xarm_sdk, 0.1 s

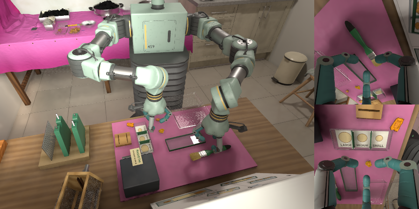R 508 -68 80, 0 0 -100, -94 34 0, 42, tips 0 -29 133, 25 14 133, -25 14 133. L 628 137 79, -2 2 -100, 100 9 -2, 42, tips 0 29 133, 24 -15 132, -25 -15 132. Base. Camera 1051 -126 688, -73 9 -67, 12 99 1
right.set_servo_cartesian([508.4, -67.9, 80.1, 179.9, 0.0, -110.1])
right.set_gripper_position(253)
right.move_thumb(0.0, -29.4, 132.9)
right.move_index(25.2, 14.4, 132.6)
right.move_middle(-25.1, 14.3, 132.6)
left.set_servo_cartesian([628.0, 137.3, 79.4, -179.0, -1.2, 95.2])
left.set_gripper_position(250)
left.move_thumb(0.0, 29.4, 132.5)
left.move_index(24.5, -14.6, 132.2)
left.move_middle(-24.8, -14.6, 132.3)
base.move(0.0, 0.0, 0.0)

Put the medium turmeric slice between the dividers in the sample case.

right.set_servo_cartesian([498.9, -43.4, 81.2, 179.8, -0.1, -119.5])
right.set_gripper_position(254)
right.move_thumb(0.0, -28.8, 133.6)
right.move_index(25.3, 14.3, 132.4)
right.move_middle(-25.5, 14.1, 132.6)
left.set_servo_cartesian([628.0, 137.2, 79.3, -179.0, -1.2, 95.2])
left.set_gripper_position(249)
left.move_thumb(0.0, 28.7, 132.4)
left.move_index(24.0, -14.1, 131.5)
left.move_middle(-24.8, -14.7, 132.2)
base.move(0.2, -0.2, 0.0)
